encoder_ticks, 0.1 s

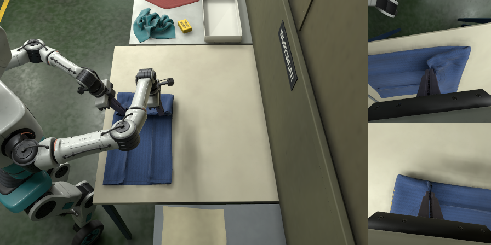R joints 96 39 -106 77 -92 78 86, 579 -294 78, 11 -12 -99, -74 -68 0, 5. L joints 77 -1 -85 86 62 -76 39, 462 -159 78, 27 -30 -91, 74 67 0, 2. Torso joints 340. Base. Camera 45 -910 1310, 39 35 -85, 66 -75 0
3142,2497,845,2926,1001,2941,3021,5,2924,2038,1084,3029,2752,1188,2497,2,340,0,0,2048

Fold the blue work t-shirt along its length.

3149,2538,839,2980,987,2940,3036,3,2922,2016,1080,3033,2742,1179,2523,3,340,0,0,2048
